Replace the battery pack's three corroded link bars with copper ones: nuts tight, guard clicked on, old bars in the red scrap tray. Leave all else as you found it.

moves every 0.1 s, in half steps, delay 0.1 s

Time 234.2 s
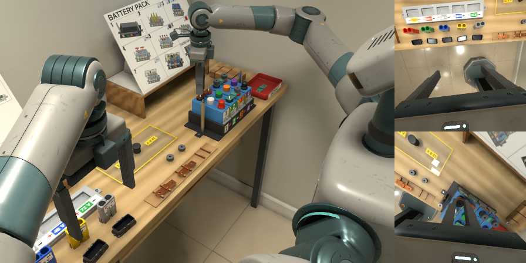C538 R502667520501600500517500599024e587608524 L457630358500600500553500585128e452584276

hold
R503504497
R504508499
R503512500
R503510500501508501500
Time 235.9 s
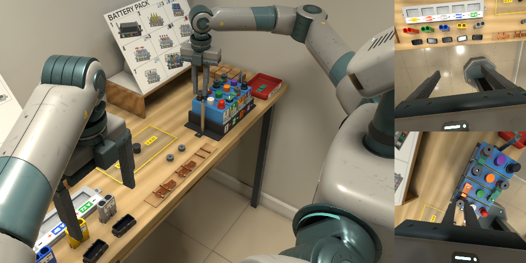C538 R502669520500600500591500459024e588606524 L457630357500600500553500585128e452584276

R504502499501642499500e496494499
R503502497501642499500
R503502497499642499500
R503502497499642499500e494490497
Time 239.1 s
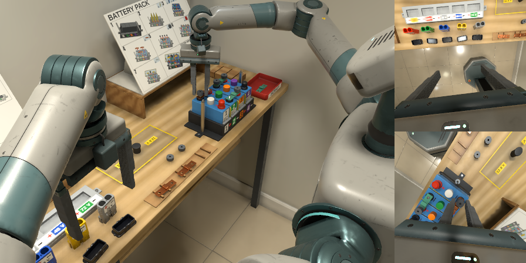C538 R502669520500600500400500502031e588602523 L457630358500600500553500585128e452584276

R501498499499358501500
R503498500500358500500e494508500
R501498499500358500500
R501498499500358500500
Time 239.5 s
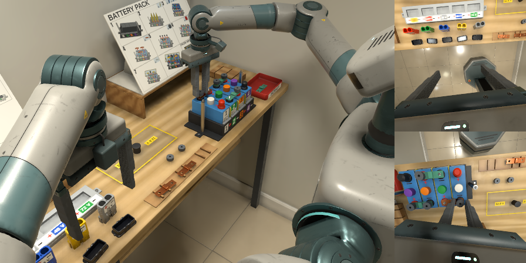C538 R502669520500600500431500428031e588603523 L457630358500600500553500585128e452584276

R501498499499358501500
R501498499499356501500e496510501
R503498500499356501500
R501498499500358500500
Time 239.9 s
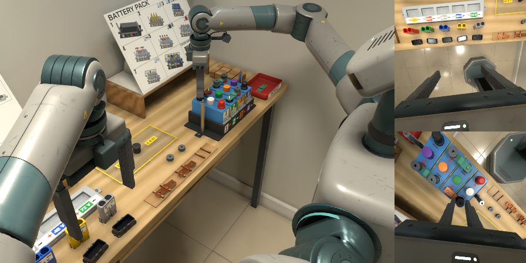C538 R502669520500600500506500400031e588605524 L457630358500600500553500585128e452584276

R501498499500358500500e494508500
R501498499500358500500
R501498499500358500500
R501498499499358501500e497506500
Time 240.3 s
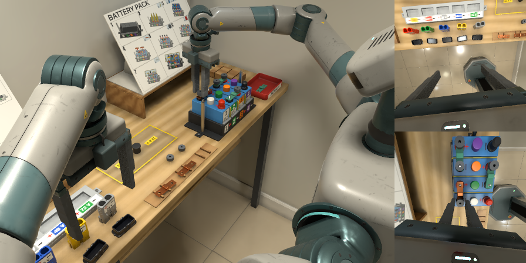C538 R502669520500600500578500437031e588606524 L457630358500600500553500585128e452584276

R501498499499358501500
R503498500500358500500
R503498500500358500500
R501498499500364500500e493502499
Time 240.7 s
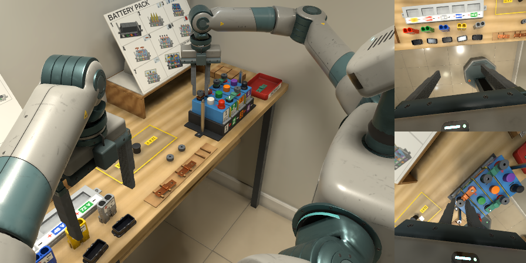C538 R502669520500600500599500514031e588607524 L457630358500600500553500585128e452584276

R501498499500398500500
R501498499500440500469
R501498499500478500500
R501498499500506500500
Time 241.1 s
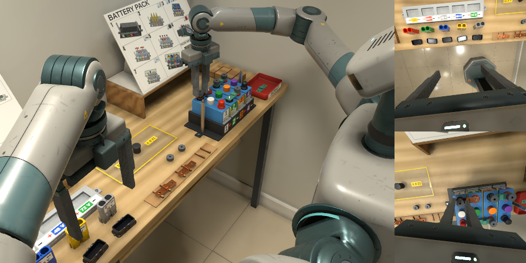C538 R502669520500600500577500564023e588608524 L457630358500600500553500585128e452584276

R501498499500552500500
R501498499500596500500
R501498499500628500500
R501498499500640500500
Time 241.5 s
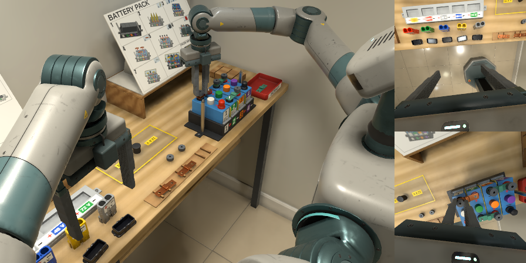C538 R502669520500600500593500536023e588608524 L457630358500600500553500585128e452584276

R501498499500644500500e496492499
R501498499501644499500
R501498499501644499500
R501498499501644499500
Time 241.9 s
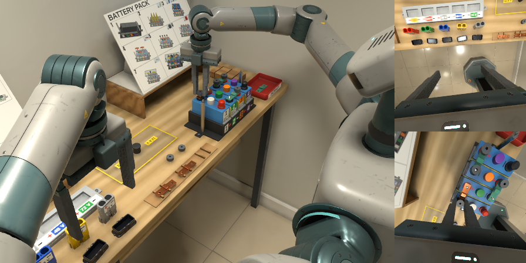C538 R502669520500600500590500456023e588607524 L457630358500600500553500585128e452584276

R501498499500644500500e496494499
R501498499500644500500
R501498499500644500500
R501498499500644500500e494490497
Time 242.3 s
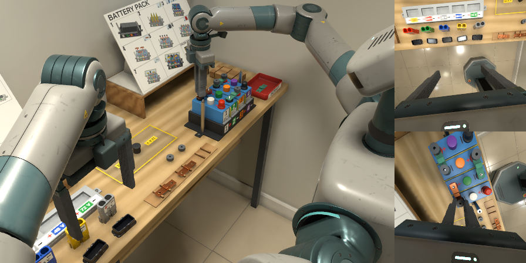C538 R502669520500600500528500404023e588605524 L457630358500600500553500585128e452584276

R501498499501644499500
R501498499501644499500
R501498499501644499500
R501498499503644500500e497488497
